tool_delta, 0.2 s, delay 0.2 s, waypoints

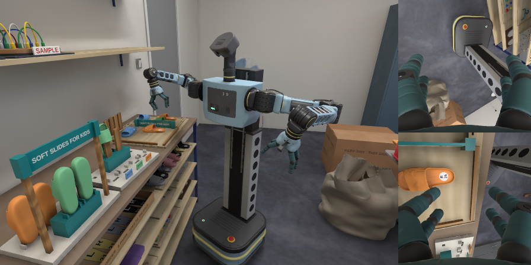R -257 404 1505, 25 97 -6, 95 -26 -18, 67, tips 19 -42 131, 19 42 131, -19 42 131, -19 -42 131. L 319 456 853, -17 92 35, -71 -36 61, 112, tips 19 66 131, 19 -66 131, -19 -66 131, -19 66 131. Base. Camera 594, -1 37 93, 100 2 0

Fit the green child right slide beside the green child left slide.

R570475506501501500501t500500500i500500500m500501500r500500500 L500500500 B500500500
